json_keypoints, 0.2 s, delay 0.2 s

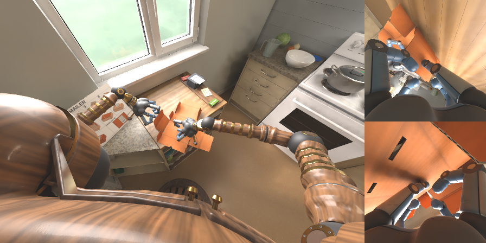R 518 177 14, 7 67 -74, 8 73 67, 12, tips 0 2 177, 34 0 132, 0 34 132, -34 0 133. L 524 343 104, 10 -65 -75, -12 74 -66, 13, tips 0 -2 178, 34 0 132, 0 -35 132, -35 0 132. Base. Camera 101 22 816, 52 16 -84, 30 -96 0
{"right": {"points": [509.5, 97.0, 102.9, 517.1, 165.5, 3.4, 519.6, 189.2, 25.1], "thumb": [0.0, 2.3, 176.9], "index": [34.1, -0.2, 132.2], "middle": [0.2, 34.2, 132.3], "ring": [-34.4, 0.4, 132.6]}, "left": {"points": [511.9, 421.6, 194.0, 522.5, 355.6, 93.0, 526.4, 331.2, 114.8], "thumb": [0.0, -2.1, 177.9], "index": [34.0, 0.1, 132.1], "middle": [0.2, -34.7, 132.5], "ring": [-34.6, -0.4, 131.8]}, "base": [0.0, 0.0, 0.000]}

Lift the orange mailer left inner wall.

{"right": {"points": [509.7, 99.0, 96.3, 516.0, 158.0, -11.6, 520.6, 199.1, 25.4], "thumb": [0.0, -21.2, 187.2], "index": [34.2, -0.2, 132.1], "middle": [0.2, 34.3, 132.2], "ring": [-34.5, 0.5, 132.5]}, "left": {"points": [512.2, 422.4, 192.2, 522.6, 356.7, 90.8, 526.8, 330.6, 114.3], "thumb": [0.0, 0.7, 179.3], "index": [34.0, 0.2, 132.1], "middle": [0.3, -34.7, 132.4], "ring": [-34.7, -0.4, 131.7]}}
